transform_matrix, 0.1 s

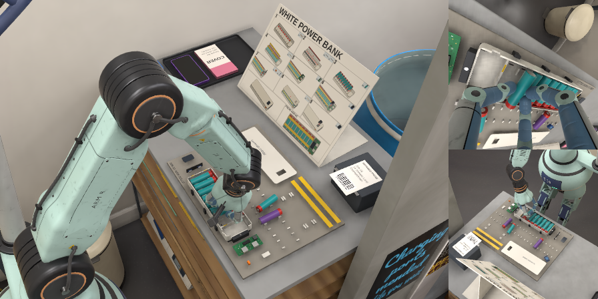R 381 92 51, 0 32 -95, -2 95 32, 12, tips 0 -20 146, 8 8 143, -8 8 143. Base. Camera 40 -531 1062, 32 59 -74, 88 -48 0
matrix: -1.000 -0.022 0.000 0.381 -0.021 0.946 0.323 0.092 -0.007 0.323 -0.946 0.051; gripper: 0.012; thumb: 0.000 -0.020 0.146; index: 0.008 0.008 0.143; middle: -0.008 0.008 0.143
base: 0.000 0.000 0.000

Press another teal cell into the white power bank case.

matrix: -1.000 -0.023 0.000 0.381 -0.021 0.946 0.323 0.093 -0.007 0.323 -0.946 0.042; gripper: 0.000; thumb: 0.000 -0.010 0.142; index: 0.004 0.002 0.140; middle: -0.004 0.002 0.140
